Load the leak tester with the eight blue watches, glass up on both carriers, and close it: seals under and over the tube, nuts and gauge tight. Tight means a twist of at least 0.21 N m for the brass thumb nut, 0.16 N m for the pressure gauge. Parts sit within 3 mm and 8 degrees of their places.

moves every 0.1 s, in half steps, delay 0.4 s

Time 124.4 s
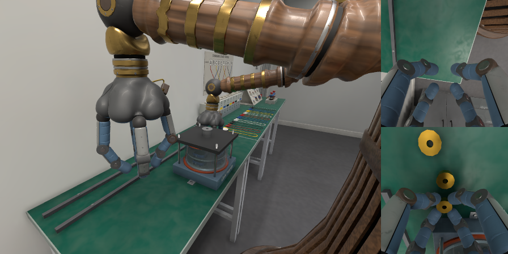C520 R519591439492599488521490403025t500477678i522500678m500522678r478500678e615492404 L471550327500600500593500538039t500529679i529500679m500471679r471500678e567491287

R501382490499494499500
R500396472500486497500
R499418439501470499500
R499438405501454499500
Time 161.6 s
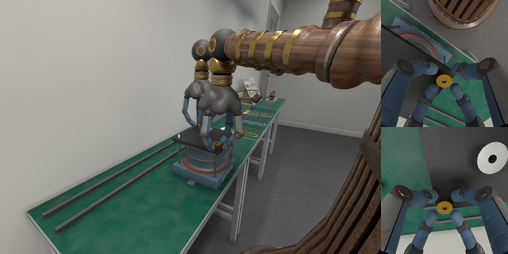C520 R508558424500600500403500477040t500470679i530500679m500530679r470500679e610491402 L519558371500600500584500446041t500530678i530500679m500470679r470500679e569489280

R501500499501412501500 L503498500500410500500
R503500500500412500500 L503498500500412500500
R503498500500410500500 L501498499501412501500
R500498500500410500500 L501498499501412501500
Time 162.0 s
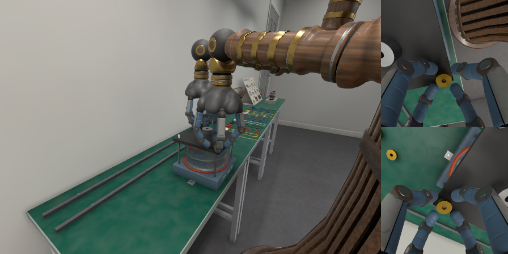C520 R508558424500600499441499419040t500470679i530500679m500530679r470500679e610491402 L519558371500600500599500513041t500530678i530500679m500470679r470500679e573489282

R501498499501410501500i499500500m500499500 L501500499500412500500i499500499
R501498499501432501500t500506500i493500500m500494500r505500500 L501500499500432500500t500495500i493500499m500506500r506500500
R501498499500466500500t500511500i488500500m500488500r511500500 L501500499500466500500t500489500i488500500m500511500r511500500e500500503
R501498499500488500500t500512500i488500500m500488500r511500500 L503498500500490500500t500489500i489500500m500512500r512500500
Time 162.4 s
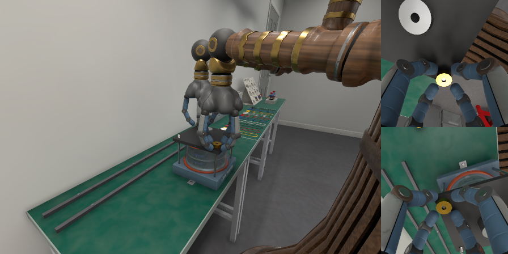C520 R508558424500600499508499400040t500470679i530500679m500530679r470500679e610491403 L519558371500600500568500574041t500530678i530500679m500470679r470500679e578489285

Rt500505500i493500499m500494499r505500500 Lt500499500i498500499m500503499r503500499
Rt500502499r502500499 Lt500498497i494500495m500505496r505500496
Rt500506496i491500494m500491494r508500495 Lt500495496i490501493m500508494r508500494
Rt500510494i486500492m500485492r513500493 Lt500495497
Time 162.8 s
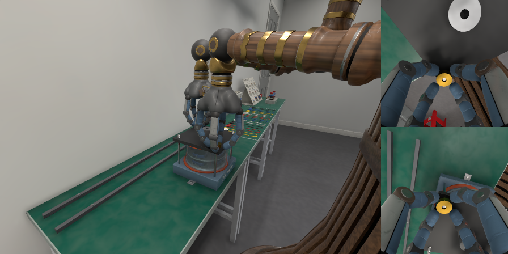C520 R508558424500600500548500412026t500477679i523500680m500523680r476500679e610491403 L519558371500600500532500595027t500523679i523500679m500476679r477500679e579488286

Rt500511494i484500491m500483491r515500492 Lm500507497r506500497
Li491500496
R503500497m500484492
hold
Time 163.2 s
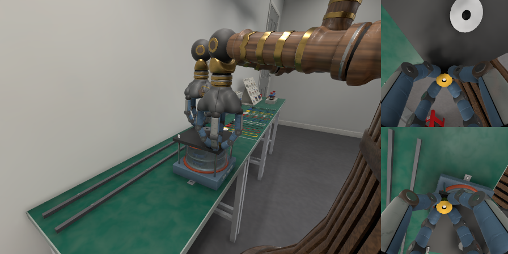C520 R508558424500600500548500412024t500478680i521500680m500522680r478500679e610491403 L519558371500600500532500595024t500522678i523500678m500479678r479500678e579488286

hold
R501500499500540500500 L501498499500536500500
R501500499500580500500 L501498499500574500500
R501500499500592500500 L501496499501586501500i490501495m501507496r507500497
R501500499500592500500 L501496499500586500500t500494497i489502494m501509495r509500495
R501500499500592500500 L503498500500586500500t500493496i487502493m501511494r511500494
